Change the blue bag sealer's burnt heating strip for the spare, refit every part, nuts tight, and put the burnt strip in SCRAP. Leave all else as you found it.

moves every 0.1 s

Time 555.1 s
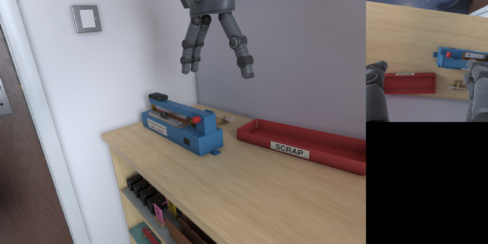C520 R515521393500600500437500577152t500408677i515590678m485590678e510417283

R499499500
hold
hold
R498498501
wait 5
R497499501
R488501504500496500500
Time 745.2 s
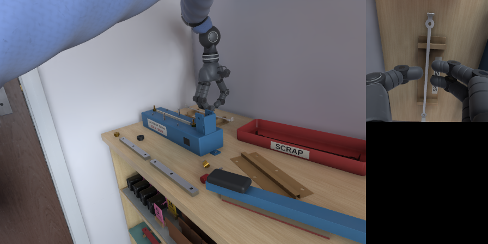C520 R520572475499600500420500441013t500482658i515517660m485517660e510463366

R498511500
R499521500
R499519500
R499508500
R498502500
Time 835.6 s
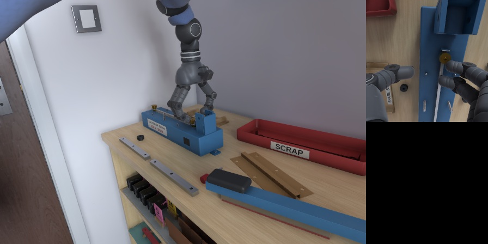C520 R501565436499600500419499442048t500466659i515542662m485532660e520444333

R500499501i500481495
R494499501i500479495
R487499501i500480494
R480499501i500485495
R480499498500497500500i500501500
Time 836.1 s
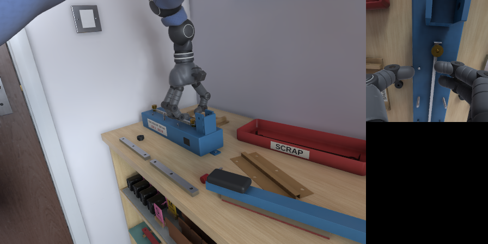C520 R495565436500600500419500441038t500466659i515521656m485532660e519443334

R490498488500490500500i500509503
R502498480500485500500i500511504e503494483
R509498478500484500500e503493480
R509499483500487500500t500504499i500496501m500493500
R504502492500493500500t500509499i500495500m500489500
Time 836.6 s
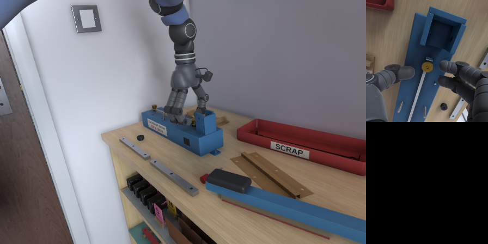C520 R498565427500600500436500423038t500468659i515528660m485529660e520440326

R501503498t500504500i500495500m500495500
Rt500504500i500495500m500495500
Rt500502500i500495500m500495500
Ri500495500
Rt500503500i500495500m500495500
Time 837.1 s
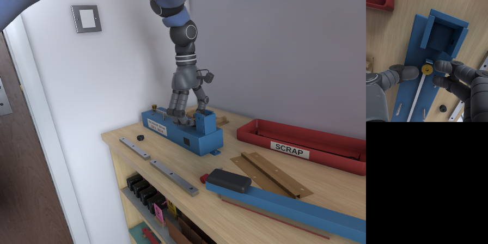C520 R498566427500600500436500423024t500474659i515521660m485520660e521441326

Rt500504500i500495500m500495500
Rt500504500i500495500m500495500
Rt500504500i500495500m500495500
Rt500504500i500501500m500495500
Rt500505500i500501500m500495500
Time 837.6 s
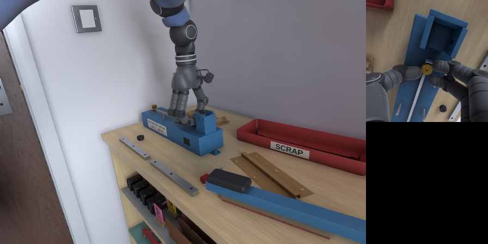C520 R498566427500600500436500423014t500479659i515518661m485513660e521441326

Rt500500499m500495500
Rm500495500
R498499500t500502499i500497499m500499499
Rt500511495i500491496m500494496
Rt500516492i500488493m500491493
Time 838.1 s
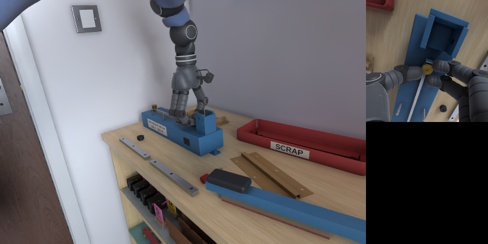C520 R498566427500600500436500423007t500482658i515517660m485507658e521441326

Ri500488494m500492495
R499498500500507500500t500514492i500487493m500494497
R499498500500524500500t500514491i500485492m500496498
R500498501500539500500t500516490i500483491m500496498e508512500
R500499501500545500500
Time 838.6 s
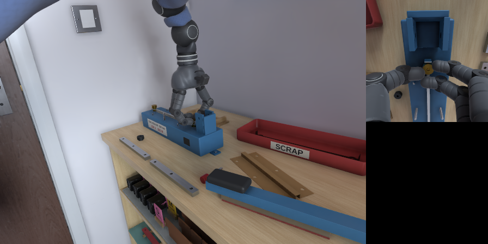C520 R499566428500600500411500455000t500485657i515517660m485499654e522444326

R500498500500539500500t500518490i500480490m500495498
R499498499500521500500
hold
hold
R498499499500515499500e501503501
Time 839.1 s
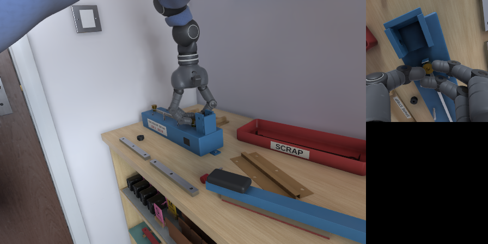C520 R499566428500600500401500483000t500486657i515517660m485498654e525447326

R499499499500528499500
R499499499500521500500
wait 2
Rt500513493i500485493m500496498
Rt500505498i500494498m500499499
Rt500499500i500501500m500501500
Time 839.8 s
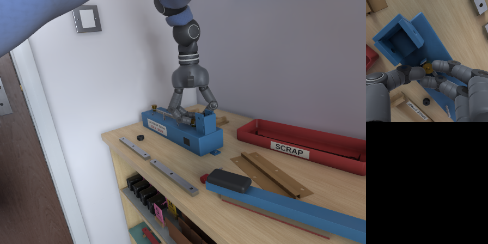C520 R500566428500600500400500506000t500485658i515518661m485498655e525448326

Rt500498500i500502500m500502500
Rt500497499i500503499m500504500
Rt500497499i500504499m500505500
R498499500t500491501i500509499m500519503
Rt500490502i500505500m500519504
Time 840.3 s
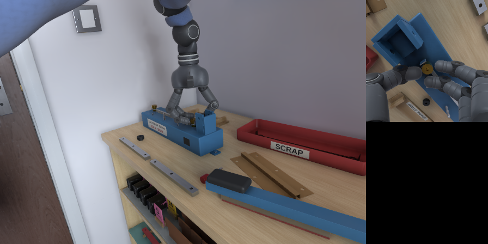C520 R500566428500600500400500507017t500478658i515525660m485510656e525448326

Rt500493501i500501500m500516504
Rt500499500i500497500m500508503
R499499500500497500500t500503500
R498498500500483500500
R496497500500467500500e494491502
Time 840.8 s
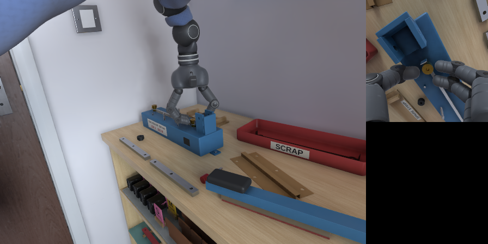C520 R499566428499600500401499489024t500476659i515523660m485522660e525448326

R495497500500460500500m500501500e492487502
R496497499500458500500
R497497498500458500500
R497498499500462500500
R498500499500477499500t500502499i500499500m500498500
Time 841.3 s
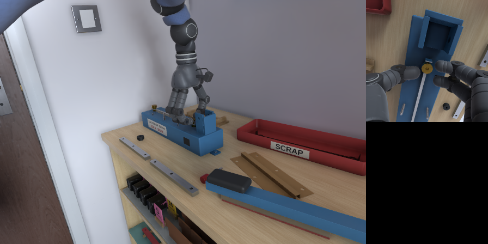C520 R498565427500600500434499425024t500476659i515523660m485522660e521441326

R498502500500492500500t500503499i500497500m500497500
Rt500505500i500495500m500495500
Rm500495500
R499499500t500503500i500495500m500495500
Rt500499500i500495500m500495500
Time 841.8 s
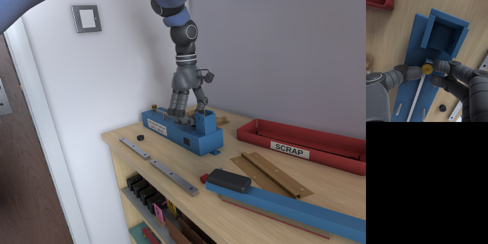C520 R498566427499600500436499423013t500481659i515518660m485516660e521442326

Rt500498500i500501500m500495500
Ri500501500m500495500
Rm500495500
Rm500495500
Rt500502499i500499499m500500499
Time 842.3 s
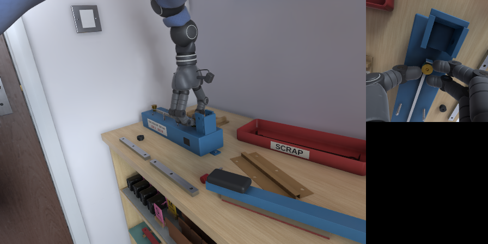C520 R498566427499600500436499423012t500479659i515518660m485509660e521442326

Rt500510496i500493497m500495497
Rt500516491i500487493m500490493
Rt500517490i500486493m500488493
Rt500514491i500486493m500492495
R498498499500503499500t500515491i500484492m500496498e499499500
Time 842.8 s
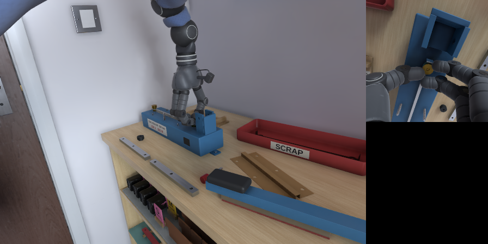C520 R498566427499600499435499424001t500484657i515517660m485499653e521442326

R499498500500519499500e503504499
R500498501500535500500t500518490i500481491m500495499
R501498501501543500500e509514498
R501499500500543499500i500481491m500495498
R499499499500527499500i500480490m500495497
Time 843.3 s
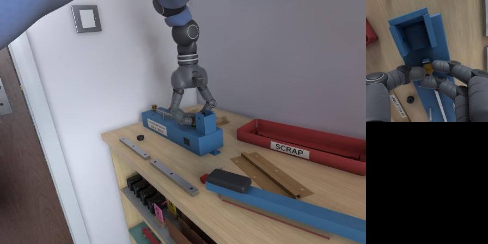C520 R499566428500600500403500477000t500486657i515517660m485498655e524446326

R498499499500510500500
hold
hold
R498499499500515499500
R499499500500528499500e505508500
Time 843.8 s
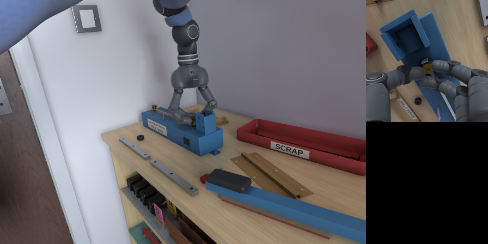C520 R500566428500600500400500494000t500486658i515517660m485498655e525447326

R499499499500521500500
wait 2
Rt500513492i500484492m500496497
Rt500505498i500494498m500499499
Rt500499500i500501500m500501500
Rt500498500i500502500m500502500
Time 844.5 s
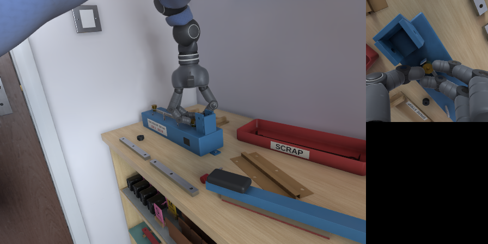C520 R500566428500600500400500506002t500484658i515519661m485498655e525448326

Rt500497499i500503499m500504500
R498499499t500496499i500503499m500505500
R498499499500501500500t500491501i500509499m500519503
Rt500490502i500506500m500519504
Rt500495501i500501500m500516504
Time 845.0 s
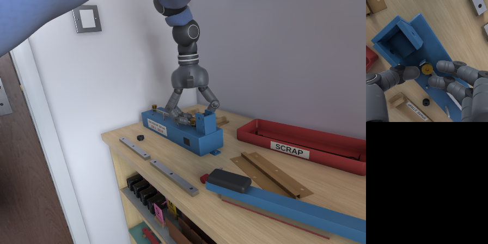C520 R500566427500600500400500507025t500474659i515526660m485516658e525448326

Rt500501500i500497500m500508503
R499499501500497500500
R498498501500483500500m500502501
R496497500500467499500e494491502
R496497499500460499500e492487501
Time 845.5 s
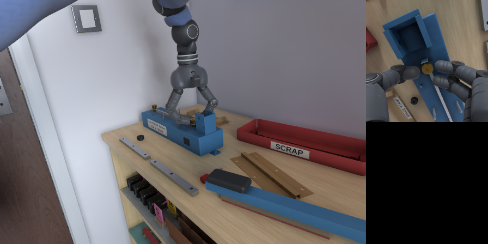C520 R499566428500600500404500473024t500476659i515523660m485522660e524446326

R496497499500459500500m500501500e493489500
R496497499500458500500e494490500
R497497499500461500500e495491500
R498500499500476500500t500502499i500499500m500498499
R499503500t500503500i500497500m500497500
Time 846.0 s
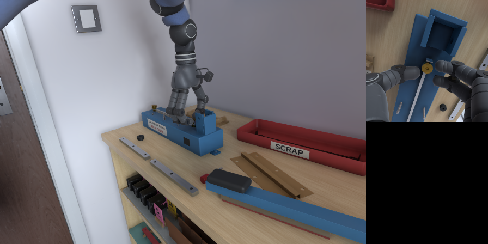C520 R498566427500600500437500423023t500477658i515523660m485522660e520441326

R499502500t500505500i500496500m500495500
Ri500496500
Rt500503500i500496500m500495500
Rt500503500i500496500m500495500
Rt500498500i500499500m500495500
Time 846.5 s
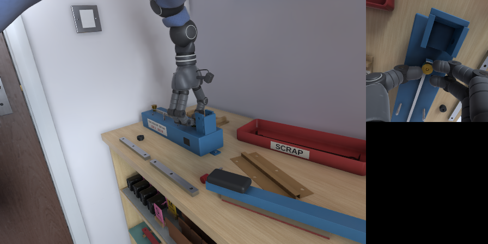C520 R498566427500600500436500423013t500481659i515518660m485515660e521441326

Ri500501500m500495500
Rm500495500
Rm500495500
Rt500501500m500498500
Rt500509496i500493497m500495497
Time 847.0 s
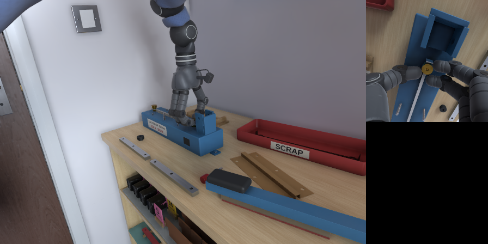C520 R498566427500600500436500423012t500479659i515519660m485509660e521441326

Rt500505500i500497500m500498500
Rt500501500i500499500m500499500
Rt500507496i500494497m500495498
Rt500515491i500487493m500490493
Rt500518488i500484491m500487491
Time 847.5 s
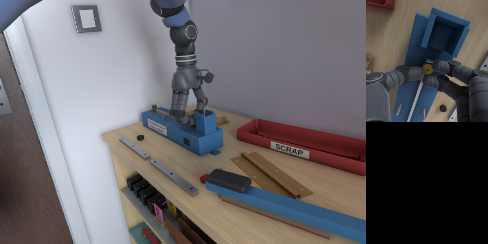C520 R498566427500600500436500423002t500485657i515518660m485500655e521441326

R499498499500503500500t500516490m500491495
R499498500500519500500t500517490i500482491m500493497
R500498500500536500500e507511499
R501498500500544500500t500518490i500482491m500494497
R502499500500543499500
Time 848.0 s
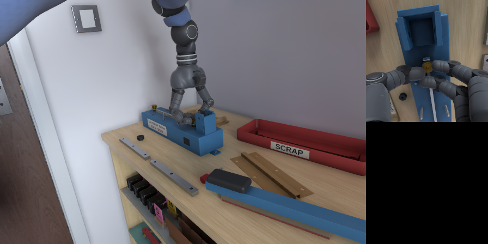C520 R499566428499600500406499465000t500486657i515517660m485497655e523445327

R501499498500527499500
R499499497500510500500
hold
hold
R499499497500515500500e503504498
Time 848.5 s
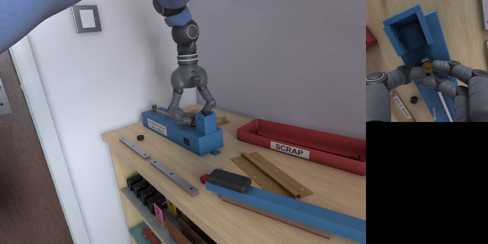C520 R499566428500600500401500483000t500486657i515517660m485497655e524447327

R500499497500527500500
R500499497500520499500
R499499497500508499500
R498499497
hold
Rt500512493i500485493m500495497
Rt500504498i500494498m500498499
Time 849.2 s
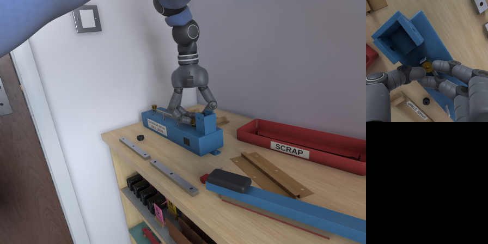C520 R500566428500600500400500506000t500486658i515518660m485497656e525448326

Rt500499500i500501500m500501500
Rt500498500i500502500m500502500
Rt500497500i500503500m500504500
Rt500497499i500503499m500505500
Rt500490501i500509499m500520502
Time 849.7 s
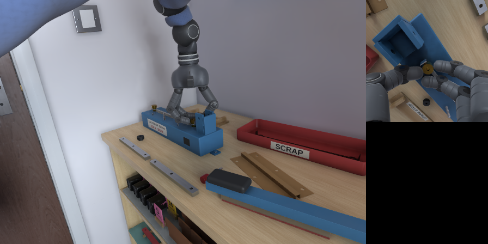C520 R500566428500600500400500507008t500481658i515522660m485502656e525448326

Rt500490501i500506499m500520503
Rt500493500i500502500m500517503
Rt500500499i500497501m500508503
R499497500t500503500i500496501m500504502
R499492500i500497500
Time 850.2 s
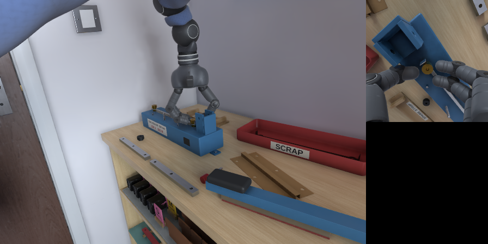C520 R500566428500600500400500507025t500475658i515524660m485522660e525448326

R499484500
R500470498e493484492
R503459494500499500500t500504500i500496500m500496500e489476486
R513463482500495500500t500502499i500498499m500498499e487468475
R523475469500492500500t500508496i500493497m500493497e492474466
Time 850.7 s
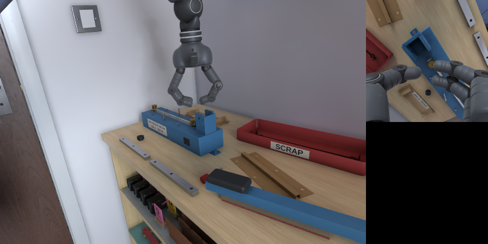C520 R504550422500600500400500502019t500479658i515520660m485520660e521437318

R529487462500491500500t500501499i500498499m500498499e501489461
R531497460499491500500t500507497i500494498m500494498e506500461
R531502460499490500500t500498502i500501502m500501502e507504462
R530505460499490500500t500503500i500497500m500497500e507505463
R530508460500490500500t500497503i500502502m500503502e508507464
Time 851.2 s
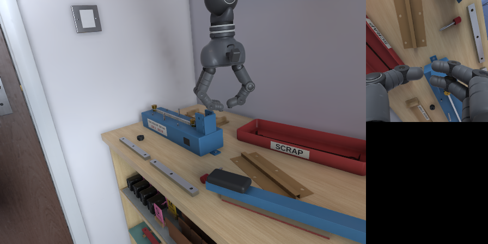C520 R523550401499600500401499483011t500483657i515516659m485516659e524435296

R529512462500490500500t500498501e510512465
R528518464499491499500e513521468
R525526467499492499500e514524474
R517535477499494499500i500501500e513523484
R509540487500497499500e513523494
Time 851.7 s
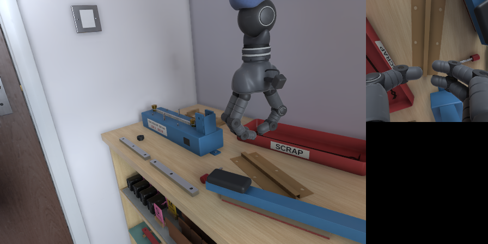C520 R537565385500600500405500469015t500480658i515518660m485518660e530445280

R503538494e511521500
R501529498
R499515499
R498503500500500500500
hold
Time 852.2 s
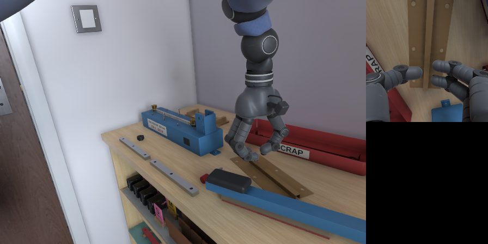C520 R537576383500600500405500469016t500480658i515519660m485518660e534451281

hold
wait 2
R500510500
R500519500e510521501
R500517499e511524499
R499509499e508518497
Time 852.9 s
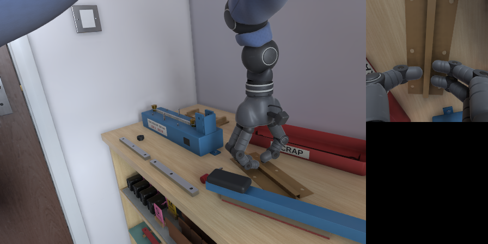C520 R538582383499600500405499469016t500480658i515519660m485518660e537457281

R498502500e505511497
hold
hold
Rt500504500i500496500m500496500
Rt500505500i500495500m500495500
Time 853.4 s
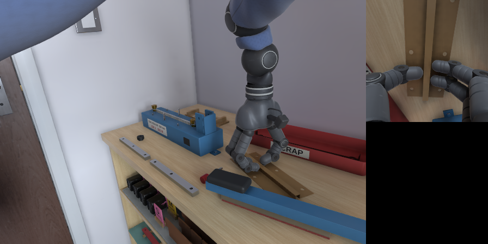C520 R538583383500600500405500469012t500482658i515517660m485517660e538460281

Ri500495500m500495500
Rt500503501i500495500m500495500
Rt500499499i500499499m500499499
Rt500501498i500499498m500498498
Rt500504497i500498498m500497498
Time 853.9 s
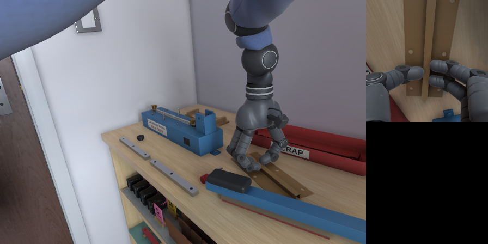C520 R538583383500600500405500469008t500483658i515514659m485514660e538460281

Rt500502499i500499499m500499499
Rt500502500i500498500m500498500
R499496500
R499493500t500502499m500498499
R499490501t500503499m500498499
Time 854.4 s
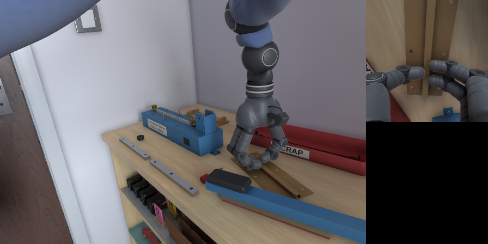C520 R538581383500600500405500469006t500485658i515513660m485513660e538459280

R499487500i500498499m500498499
R499484500t500503499i500497499m500497499
R499484500t500504498
R499489500t500505498i500496499m500496499
Ri500496498
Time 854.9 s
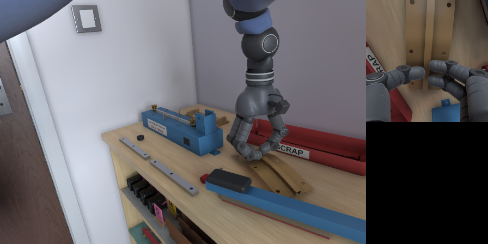C520 R538575383500600500405500469005t500485658i515513660m485513660e536456279

Rm500496498
hold
R498496501
R498485501
R498472501e493486497
